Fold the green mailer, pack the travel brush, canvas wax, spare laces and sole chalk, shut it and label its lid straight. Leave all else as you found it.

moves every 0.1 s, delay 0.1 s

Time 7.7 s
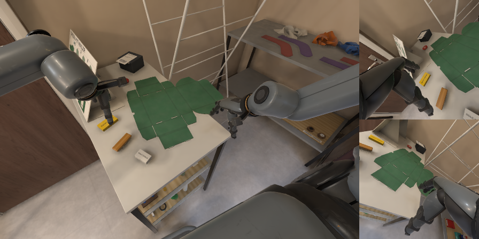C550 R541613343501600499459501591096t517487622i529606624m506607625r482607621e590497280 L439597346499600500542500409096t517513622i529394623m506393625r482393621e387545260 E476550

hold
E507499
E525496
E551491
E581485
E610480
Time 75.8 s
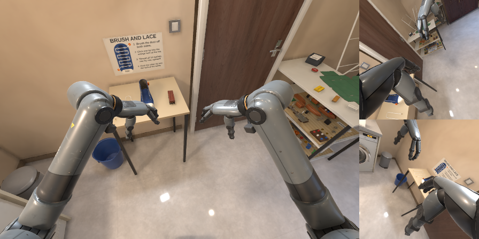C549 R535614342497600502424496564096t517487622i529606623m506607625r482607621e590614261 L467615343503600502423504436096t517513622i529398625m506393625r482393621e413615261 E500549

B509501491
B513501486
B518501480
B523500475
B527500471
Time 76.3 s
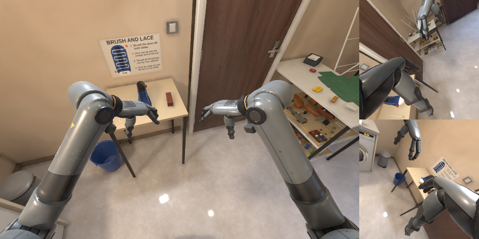C549 R535614342498600502424497564096t517487622i529606623m506607625r482607621e590614262 L467615343503600502423504436096t517513622i529398625m506393625r482393621e413615261 E500549

B531499466
L501500501 B536499462
R501500501 B540498459
B544497458
B548497456
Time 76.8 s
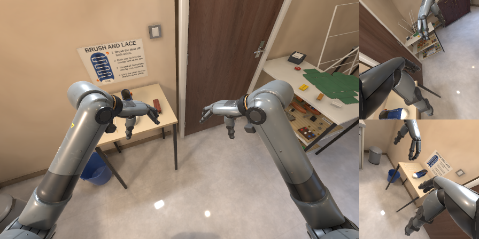C549 R535614342498600503424497564096t517487622i529606623m506607625r482607621e590614262 L467614343503600502423504436096t517513622i529398625m506393625r482393621e414615261 E500549

B551496456
B554496455
B557496455
B560495455
B563495453
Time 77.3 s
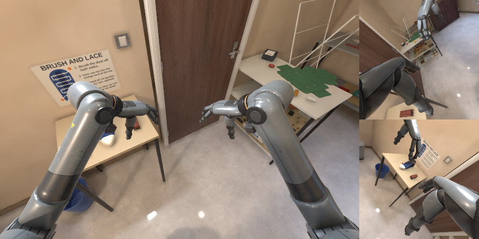C549 R535614342498600502424497564096t517487622i529606623m506607625r482607621e589614260 L467614343503600502423504436096t517513622i529398625m506393625r482393621e413615256 E500549

B565495455
B568495456
B569495454
B570495454
B571495455
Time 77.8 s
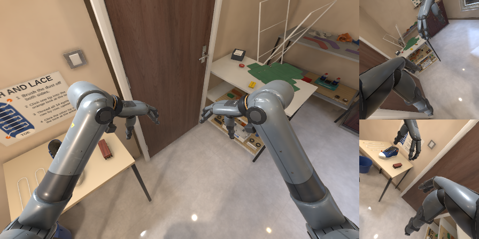C549 R535614342498600502424497564096t517487622i529606623m506607625r482607621e590614261 L467615342503600502423504436096t517513622i529398625m506393625r482393621e414615260 E500549

B572495454
B572495453
B572496453
B572496454
B571496454
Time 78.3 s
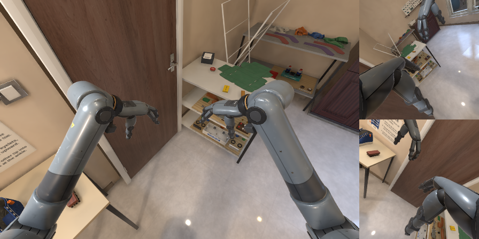C549 R535614342498600502424497564096t517487622i529606623m506607625r482607621e590614261 L467615342503600502423504436096t517513622i529398625m506393625r482393621e413615260 E500549

R501500499 B571496453
B570496455
B569496456
B566497458
B565497460
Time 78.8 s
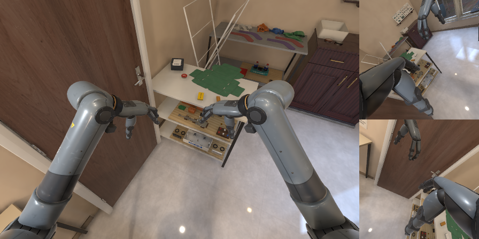C549 R535614342498600502424497564096t517487622i529606623m506607625r482607621e590614261 L467615342503600502423504436096t517513622i529398625m506393625r482393621e413615260 E500549

B562497461
B561498462
B556498466
B554498467
B551499468
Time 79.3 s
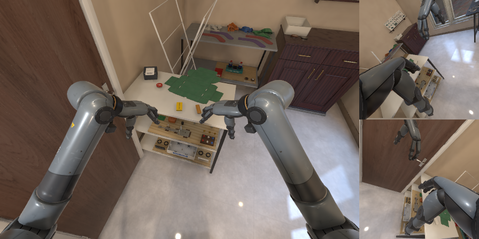C549 R535614342498600502424497564096t517487622i529606623m506607625r482607621e590614260 L467615342503600502423504436096t517513622i529398625m506393625r482393621e413615260 E500549

B548499471
B543499473
B540499474
B536500478
B532500481
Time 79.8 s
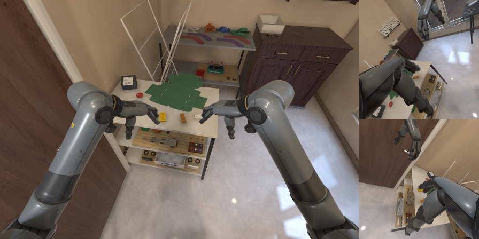C549 R535614342497600502424497564096t517487622i529606623m506607625r482607621e590614260 L467615342503600502423503436096t517513622i529398625m506393625r482393621e413615260 E500549

R499499498 B528500483
L499499498 B523500485
B518500488
B514500490
B509500492
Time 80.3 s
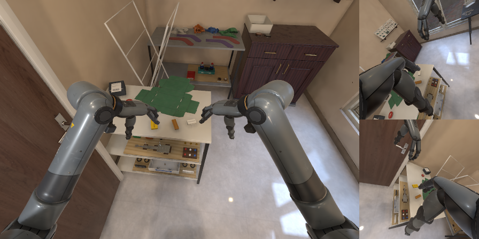C549 R535614342497600502424497564096t517487622i529606623m506607625r482607621e590614261 L467615342503600502423503436096t517513622i529398625m506393625r482393621e413615260 E500549

B504500495
hold
hold
hold
hold
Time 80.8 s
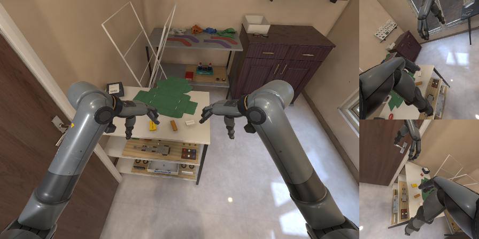C549 R535614342498600502424497564096t517487622i529606623m506607625r482607621e590614261 L467614342503600502423504436096t517513622i529398625m506393625r482393621e413615261 E500549

L500501501
hold
hold
hold
hold
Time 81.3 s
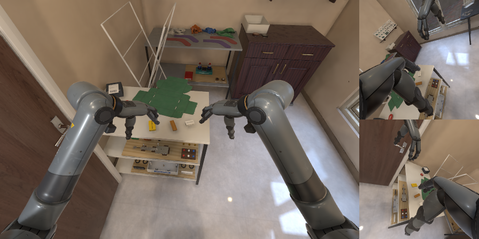C549 R535614342498600502424497564096t517487622i529606623m506607625r482607621e590614261 L467615342503600502423504436096t517513622i529398625m506393625r482393621e413615260 E500549

hold
E504499
E522495
E547489
E565485
E563486
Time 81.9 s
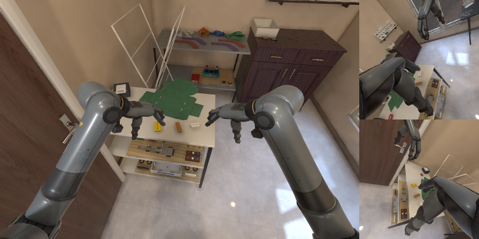C547 R547615337498600503431497573096t517487622i529606623m506607625r482607621e592615250 L480615345503600502417504445096t517513622i529398625m506393625r482393621e417616270 E507547

hold
hold
hold
hold
hold
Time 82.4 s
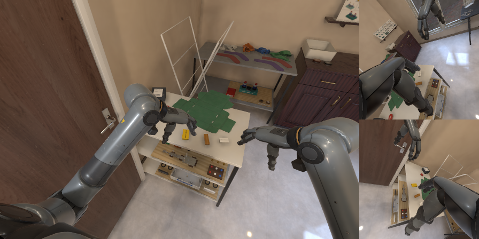C545 R565615327498600503446497584096t517487622i529606623m506607625r482607621e594616233 L500616347503600501408504461096t517513622i529398625m506393625r482393621e425616284 E517545

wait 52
R500502500 L500502500
R500505500e500506500 L500505500e500506500
R500510500e500511501 L500510500e500511501
R500513500e500515501 L500514500e500515501
R500517500e500518500 L500517500e500518500
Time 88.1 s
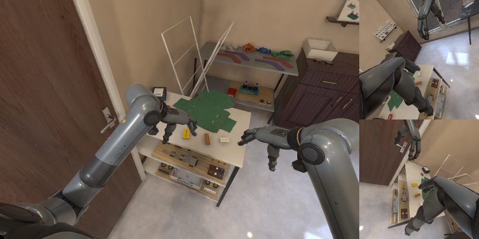C545 R565615327498600503446497584096t517487622i529606623m506607625r482607621e594616233 L500616347503600501408504461096t517513622i529398625m506393625r482393621e425617284 E517545

R500521500e500521499 L500521500e500521499
R500525500e500521498 L500524500e499522498
R500527500e499522497 L500526500e499522497
R500524499e499522498 L500524500e499521498
R500520500e500520500 L500520500e500520500
